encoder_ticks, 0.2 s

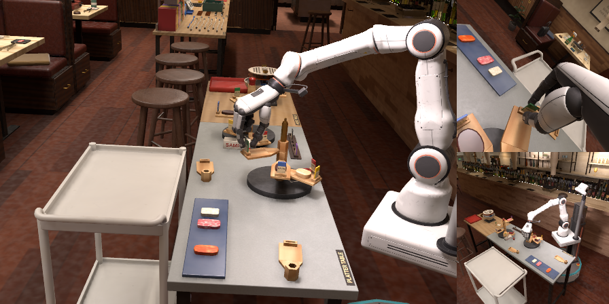R joints 1 6 109 31 52 -91, 613 120 178, 6 5 -100, 66 75 7, 4, tips 22 48 177, 23 86 178, 9 62 101, -14 57 89, -31 56 82. Torso joints 413. Base. Camera -89 1497 789, 45 -80 -39, -86 -51 5
2057,2122,3287,2405,2637,1014,4,22,48,177,23,86,178,9,62,101,-14,57,89,-31,56,82,413,0,0,2048

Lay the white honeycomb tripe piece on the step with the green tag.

2057,2120,3287,2403,2638,1015,5,22,48,177,23,85,178,9,63,104,-14,57,91,-30,56,84,413,0,0,2048
